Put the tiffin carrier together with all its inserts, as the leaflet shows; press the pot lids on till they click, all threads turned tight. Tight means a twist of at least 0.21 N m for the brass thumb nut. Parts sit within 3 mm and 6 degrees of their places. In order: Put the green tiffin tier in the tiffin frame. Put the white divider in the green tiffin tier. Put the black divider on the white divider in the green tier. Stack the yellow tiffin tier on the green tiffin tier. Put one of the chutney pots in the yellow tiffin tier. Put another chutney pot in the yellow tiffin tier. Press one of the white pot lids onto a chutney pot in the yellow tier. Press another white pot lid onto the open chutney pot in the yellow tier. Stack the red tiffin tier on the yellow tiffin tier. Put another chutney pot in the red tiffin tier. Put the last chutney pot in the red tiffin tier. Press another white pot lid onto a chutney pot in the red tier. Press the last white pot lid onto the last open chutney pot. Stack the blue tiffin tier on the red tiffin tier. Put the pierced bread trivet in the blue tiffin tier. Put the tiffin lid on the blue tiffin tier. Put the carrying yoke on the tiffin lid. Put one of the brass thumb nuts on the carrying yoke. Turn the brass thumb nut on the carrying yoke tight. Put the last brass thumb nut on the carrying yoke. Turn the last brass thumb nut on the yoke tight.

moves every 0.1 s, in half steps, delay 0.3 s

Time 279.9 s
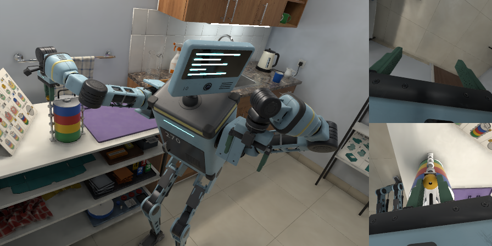C530 R368667540500600500431500572027e430629498 L573627419500600499581499441110e642601437

R500500500500606500500
R500500500500568500500
hold
R500500500500504500500
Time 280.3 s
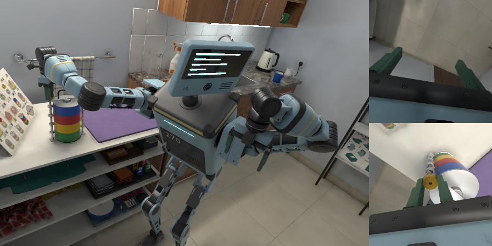C530 R368667540500600500516500599027e429632498 L573627419500600499581499441110e642601437

hold
R500500500500496500510
R498500501500460500500e508470502
R498500501500418500500e513458502
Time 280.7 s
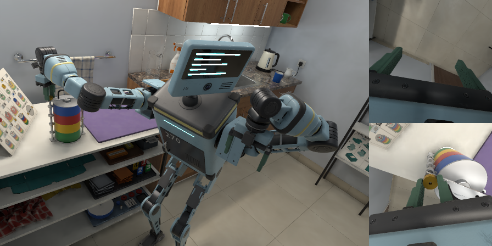C530 R368667540500600500527500596027e428633498 L573627419500600499581499441110e642601437

R502498499500398500500
R500500500500394500500e506478503
R500502500500394500500
R500498500500394500500
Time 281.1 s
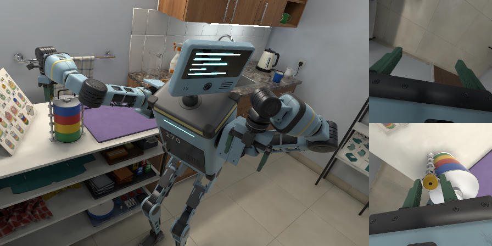C530 R368667540500600500477500597037e430627498 L573626419500600499581499441110e642601437

R500498500500394500500e505478504
R500500500500394500500
R500500500500394500500
R500500500500394500500e506478506
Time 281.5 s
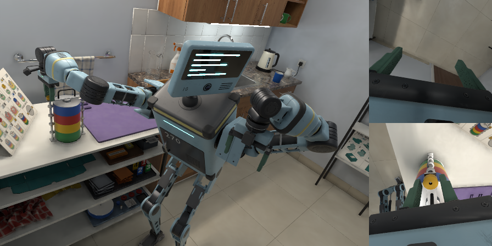C530 R368667540500600500414500551037e431623499 L573626419500600499581499441110e642601437

R500498500500394500500
R500500500500396500500
R500500500500394500500
R500500500500394500500
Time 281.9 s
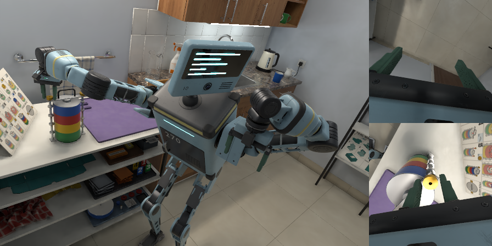C530 R368667540500600500402500483037e432620500 L573627419501600499581499441110e642601437

R500500500500394500500e505478509
R500500500500394500500
R500500500500396500500e507474512
R500500500500396500500
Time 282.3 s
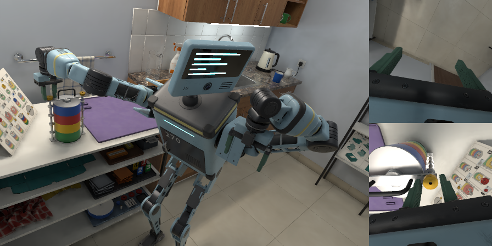C530 R368667540500600500444500417037e433616501 L573627419500600499581499441110e642601437

R500500500500392500500e507470517
R500500500500394500500
R500498500500394500500e508470518
R500498500500394500500
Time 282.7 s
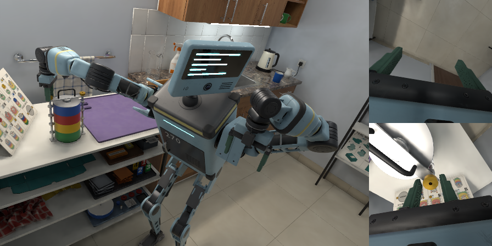C530 R368667540500600499530499405037e435609504 L573627419500600499581499441110e642601437

R500500500500396500500e507468524
R500502500501394502500
R500500500501396502500
R500498500500398500500
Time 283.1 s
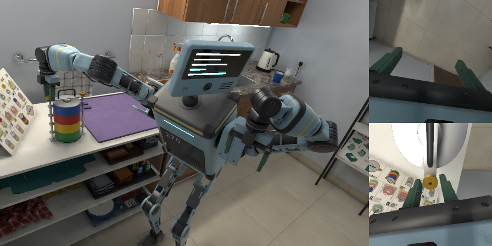C530 R368667540500600499584499446037e436604507 L573627419500600499581499441110e642601437

R500498500500400500500e501492509
R500500500500402500463
R500502500500462500500e496520481
R500500500500544500500e490552455
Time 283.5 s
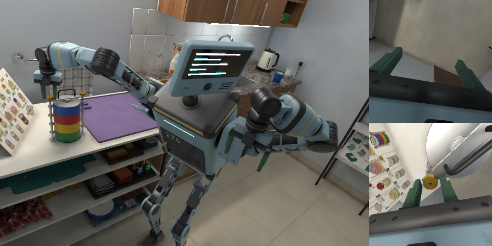C530 R368667540500600499597500522037e438598512 L573627419500600499581499441110e642601437

R500502500500590500500
R500502500500604500500
R500502500502606499500
R500502500502606499500e493528483
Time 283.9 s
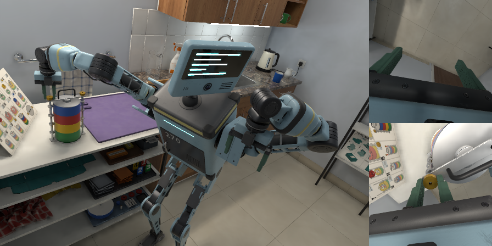C530 R368667540500600499596500528027e437603508 L573627419500600499581499441110e642601437

R500502500502604499500
R500502500500604500500
R500502500499604498500e493528488
R500502500499604498500
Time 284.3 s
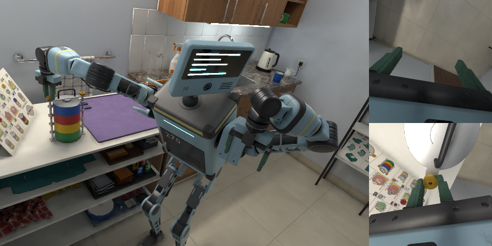C530 R368667540500600499587500451027e435610503 L573626419500600499581499441110e642601437

R500502500499604498500e494520494
R500502500499602498500e497508499
R500502500499604498500
R500502500499604498500
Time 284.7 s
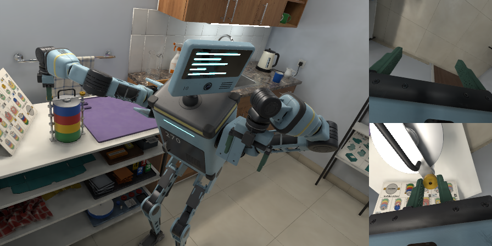C530 R367667540499600500528500404027e434616500 L573627419500600499581499441110e642601437

R500502500499602498500e495516496
R502502499500602500500
R502502499500604500500
R500502500497604499500e495522496
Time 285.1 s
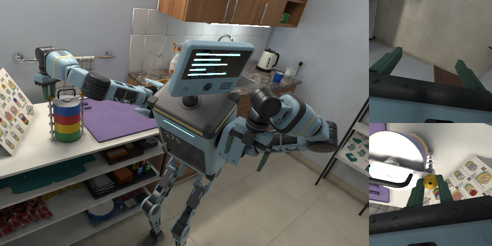C530 R367667540500600500452500412027e432620499 L573627419500600499581499441110e642601437

R500502500498602501500
R500502500500602500500e495516499
R500502500500602500500
R500502500500604500500
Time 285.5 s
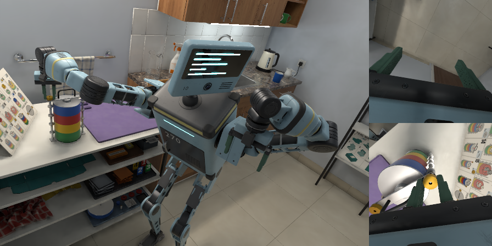C530 R368667540500600500404500472027e431624499 L573627419500600499581499441110e642601437

R500502500500604500500e498516497
R500502500500604500500e501492502
R500502500500604500500e502484503
R500502500500602500500
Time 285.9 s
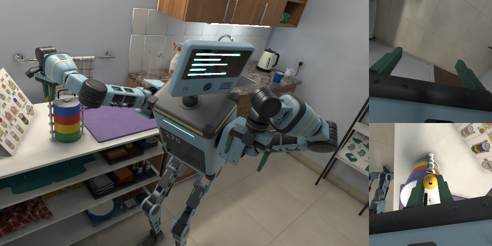C530 R368667540500600500412500547027e430629498 L573627419500600499581499441110e642601437

R500502500500574500500
R500502500500532500500
hold
R500500500500498500500
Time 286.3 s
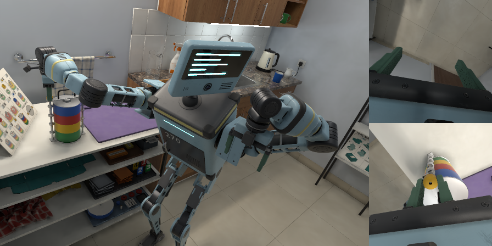C530 R368667540500600500467500595027e430628498 L573627419500600499581499441110e642601437

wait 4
R500500500500504500500
R500500500500510500500
R500500500500510500500
hold
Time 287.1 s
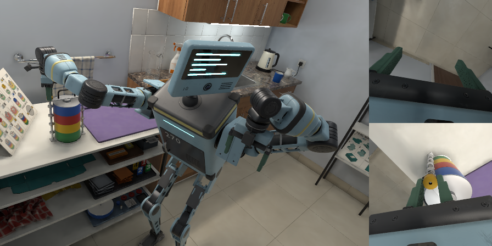C530 R368667540500600500473500596027e430629498 L573627419500600499581499441110e642601437

hold
R500500500500504500510
hold
hold
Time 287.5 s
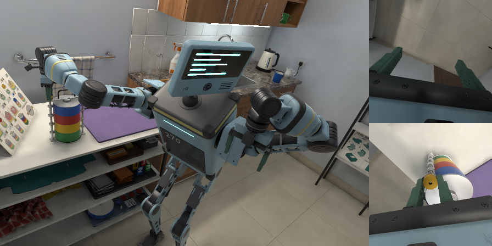C530 R368667540500600500477500597027e430629498 L573627419500600499581499441110e642601437

hold
hold
hold
R500478500e504472507
R501452497e511452510
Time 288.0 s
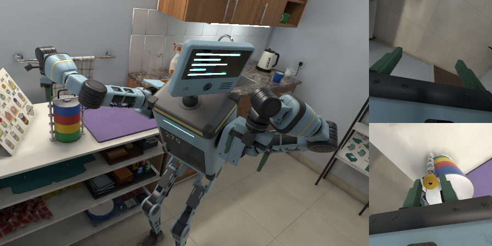C530 R368667540500600500478500598037e429629498 L573627419500600499581499441110e642601437

R508432490e518442510
R518426480500500500512e531438505
R534444459e546456484
R549466441500500500518e556482462
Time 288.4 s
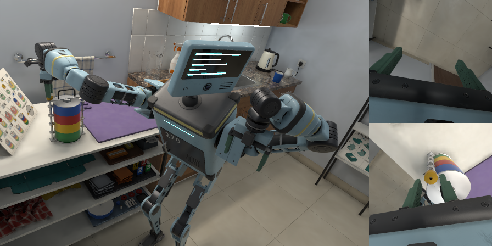C530 R368658539500600500479500598037e432621500 L573627419500600499581499441110e642601437

R554484438500500500500e557500455
R548490444500498500504e554502461
R536494455
R526496469
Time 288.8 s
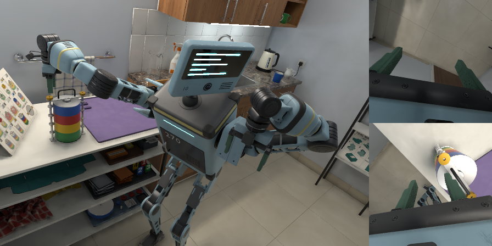C530 R377650528500600500478500598056e443615493 L573627419500600499581499441110e642601437

R514500485
hold
R500500500
hold
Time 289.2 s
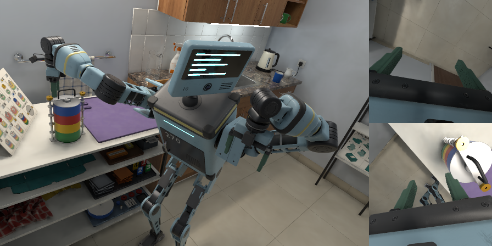C530 R383649521500600500478500597060e449616489 L573627419500600499581499441110e642601437

hold
hold
hold
hold
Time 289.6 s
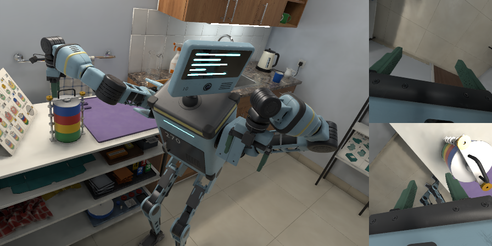C530 R383649521500600500478501597060e449616489 L573627419500600499581499441110e642601437

hold
hold
hold
hold
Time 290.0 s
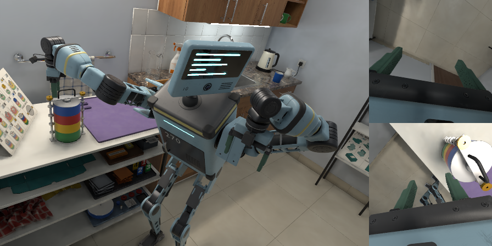C530 R383649521500600499478501597060e449616489 L573627419500600499581499441110e642601437

done
